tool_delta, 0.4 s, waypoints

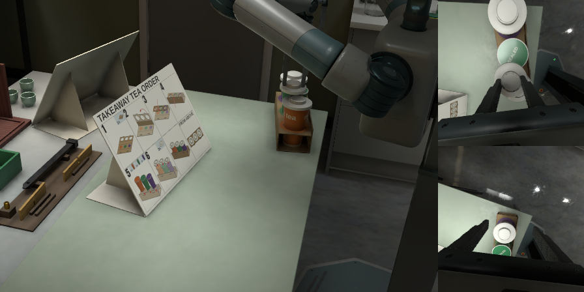R 324 625 1910, 0 100 0, 100 0 -6, 112. L 278 708 1669, 0 100 0, 100 0 -6, 48. Base. Camera 1712, 2 50 87, 100 -5 0

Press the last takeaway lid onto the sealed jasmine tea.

R501500500500499501500 L558513519500499500499 B500499500
